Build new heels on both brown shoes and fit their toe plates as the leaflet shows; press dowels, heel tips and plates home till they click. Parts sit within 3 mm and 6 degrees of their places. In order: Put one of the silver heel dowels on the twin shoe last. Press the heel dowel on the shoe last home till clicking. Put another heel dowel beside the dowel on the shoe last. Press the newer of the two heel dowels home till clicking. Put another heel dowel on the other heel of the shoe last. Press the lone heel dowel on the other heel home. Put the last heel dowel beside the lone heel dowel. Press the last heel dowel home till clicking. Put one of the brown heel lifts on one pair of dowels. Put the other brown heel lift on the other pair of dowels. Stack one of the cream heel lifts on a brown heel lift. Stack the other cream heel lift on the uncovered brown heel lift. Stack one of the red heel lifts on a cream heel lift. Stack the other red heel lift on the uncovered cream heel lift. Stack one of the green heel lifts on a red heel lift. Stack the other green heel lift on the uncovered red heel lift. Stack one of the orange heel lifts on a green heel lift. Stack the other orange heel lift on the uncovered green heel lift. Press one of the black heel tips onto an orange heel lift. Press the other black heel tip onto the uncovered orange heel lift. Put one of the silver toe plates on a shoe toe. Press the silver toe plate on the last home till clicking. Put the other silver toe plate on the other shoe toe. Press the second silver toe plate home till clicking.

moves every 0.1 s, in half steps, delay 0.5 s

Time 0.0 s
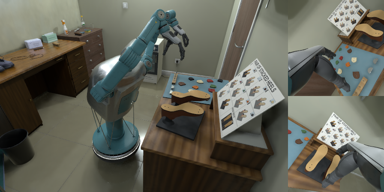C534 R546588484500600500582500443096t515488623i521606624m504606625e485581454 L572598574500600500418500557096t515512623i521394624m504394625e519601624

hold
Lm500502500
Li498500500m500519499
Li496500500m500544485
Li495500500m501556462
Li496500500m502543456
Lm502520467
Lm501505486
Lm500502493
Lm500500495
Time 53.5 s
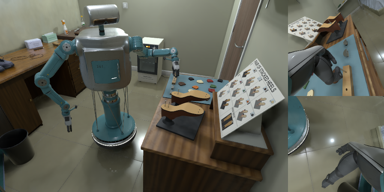C534 R337766527477586546521550416096t515488623i521606624m504606625e321645513 L573671575502599490481511598005t518467607i518438608m506457574e503634624

hold
Lt500498500i500503500
Lt500496500i501505500
Li501505500
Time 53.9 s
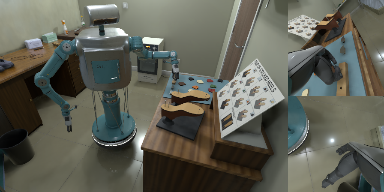C534 R337766527477586546521550416096t515488623i521606624m504606625e321645513 L573677575502599489481511598005t518467607i518438608m506457574e503636622

Li501505500
Lt500498500i500505500
Lt500503500i500505500
Lt500502499i500501499
Lt500499498i500501498m500500498
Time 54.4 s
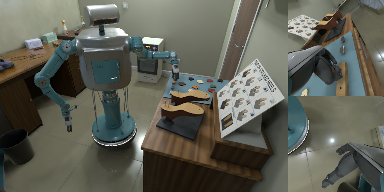C534 R337766527477586546521550416096t515488623i521606624m504606625e321645513 L573678575502599490481511598002t518466607i518440608m506457574e502637622

Lt500497498i500503498m500500497
Lt500496499m500500497
Lm500500497
Li500502499m500500497
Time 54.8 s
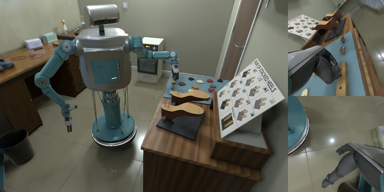C534 R337766527477586546521550416096t515488623i521606624m504606625e321645513 L573678575502599490481511598000t518464607i519446609m506457574e502636622

Lm500500497
Lm500500497
L500484500
L500458500
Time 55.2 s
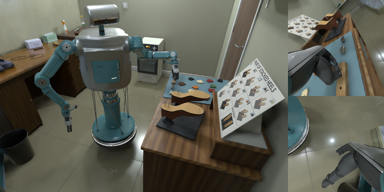C534 R337767527477586546521550416096t515488623i521606624m504606625e321645513 L573678575502599490481511598000t518464606i519447607m507457571e502636622

L500438500
L500430500
L497436481500502500500
L489446447500508500500
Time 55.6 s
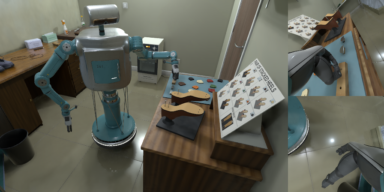C534 R337767527477586546521550416096t515488623i521606624m504606625e321645513 L573677575502599490481511598000t517464606i519447607m507457567e502636622

L485450414500516500500
L481448395500522500500
L478444386500526500500
L479442382498528500500
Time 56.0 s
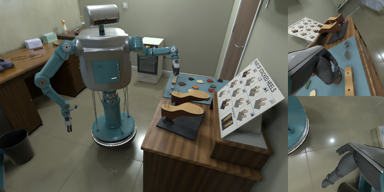C534 R337766527477586546521550416096t515488623i521606624m504606625e321645513 L573665574502599490481510598000t517464606i519447607m507457567e504632625

L479442382498532500500
L479442382498534502500
L479442382500534502500
L479442382498534500500e603450427
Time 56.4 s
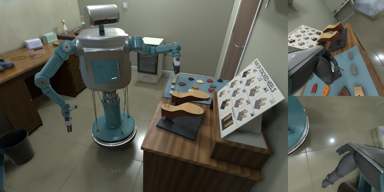C534 R337767527477586546521550416096t515488623i521606624m504606625e321645513 L569654556501600490493510599000t517464606i519447607m507457567e512629624

L479446382498532500500
L477452380498530500500
L477474380498528500500
L479510382498526500500
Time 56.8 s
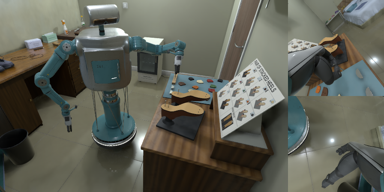C534 R337767527477586546521550416096t515488623i521606624m504606625e321645513 L564642532498600490516510598000t517464606i519447607m507457567e532624616

L483536403498520500500
L490544435498512500500
L494534466498506500500
L498518487
